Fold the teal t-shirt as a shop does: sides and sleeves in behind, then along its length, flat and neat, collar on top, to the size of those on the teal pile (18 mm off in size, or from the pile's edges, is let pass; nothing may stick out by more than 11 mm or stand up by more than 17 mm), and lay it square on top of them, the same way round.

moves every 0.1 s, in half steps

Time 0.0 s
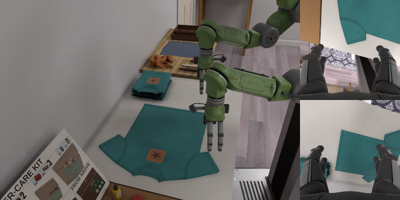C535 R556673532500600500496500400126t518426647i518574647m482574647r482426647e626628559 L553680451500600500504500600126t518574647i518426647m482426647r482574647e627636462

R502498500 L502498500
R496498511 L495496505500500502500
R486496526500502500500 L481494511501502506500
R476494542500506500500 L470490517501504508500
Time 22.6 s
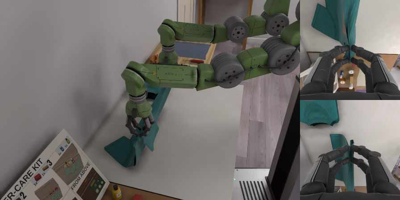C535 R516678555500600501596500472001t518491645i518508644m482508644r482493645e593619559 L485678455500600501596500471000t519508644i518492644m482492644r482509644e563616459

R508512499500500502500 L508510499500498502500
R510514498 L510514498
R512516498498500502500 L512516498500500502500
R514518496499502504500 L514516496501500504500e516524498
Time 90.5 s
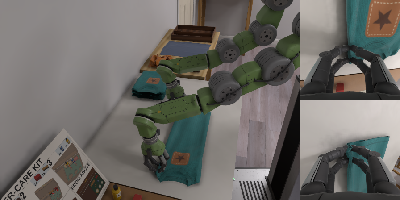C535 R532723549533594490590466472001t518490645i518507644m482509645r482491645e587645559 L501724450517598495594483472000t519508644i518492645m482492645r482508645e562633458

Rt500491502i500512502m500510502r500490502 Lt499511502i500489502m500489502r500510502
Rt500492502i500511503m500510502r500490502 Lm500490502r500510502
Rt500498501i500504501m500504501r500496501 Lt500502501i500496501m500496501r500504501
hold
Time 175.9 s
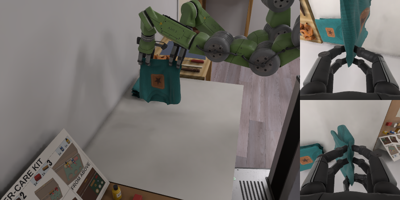C535 R523653543469590470477462410004t518490644i518510644m482511644r482493643e603644561 L489653552488594532470527409003t518510643i518491644m482490644r482510643e563612497

R501498480500496500500 L500500474500496500500 B502501488
R501498478500494500500 L500498472500496500500 B502501488
R503498477498494500500 L501498469500496500500 B503501487
R502498475498494500500 L501498467500494500500 B503501486
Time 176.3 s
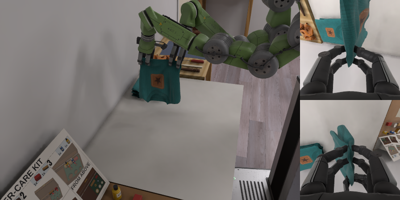C535 R523653542470590470477462410004t518490644i518510644m482511644r482493643e603644562 L489653552488594532469527409003t518510643i518491644m482490644r482510643e562614497

R502498473500494500500 L501498467500494500500 B503501485
R502498473500494500500 L501498467500494500500 B503501484
R502498471500494500500 L501498464500494500500 B503502484
R502498471500494500500 L498498462500492500500 B503502483
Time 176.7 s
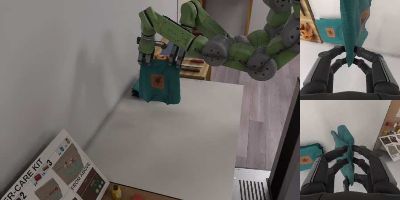C535 R523653542470590470477462410004t518490644i518510644m482511644r482493643e603643562 L489653552488594532469527409003t518510643i518491644m482490644r482510643e561616496

R501498469500492502500 L500500460500492500500 B503501482
R501498467500492502500 L500498458500494500500 B504501481
R501498469498492500500 L500498460500494500500 B504502481
R501498467498492500500 L500500458500492500500 B504502480
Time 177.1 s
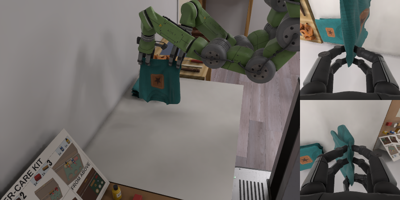C535 R523653542470590470477462410004t518490644i518510644m482511644r482493643e603643562 L489653552488594532469528409003t518510643i518491644m482490644r482510643e560618496

R501498465500492500500 L497500456500492500500 B504502479
R503498465500492500500 L499498456500492500500 B504502479
R503498465500492500500 L499498454500490500500 B504501478
R501498464500492500500 L499498454500490500500e505514479 B504501478
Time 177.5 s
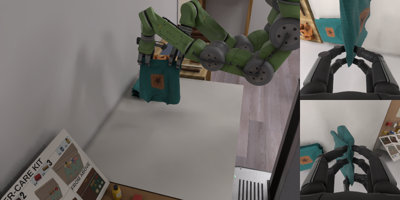C535 R523653542470590470477463410004t518490644i518510644m482511644r482493643e603643562 L488653552488594533470528409003t518510643i518491644m482490644r482510643e560621496

R501498464498492500500e492496489 L499498452500492500500e501516480 B504502477
R502498463498490500500e495496491 L499500452498492498500 B504502477
R502498461500490502500e494496489 L498498450500490500500 B504502477
R502498461500490502500 L500498449500490500500 B504502477
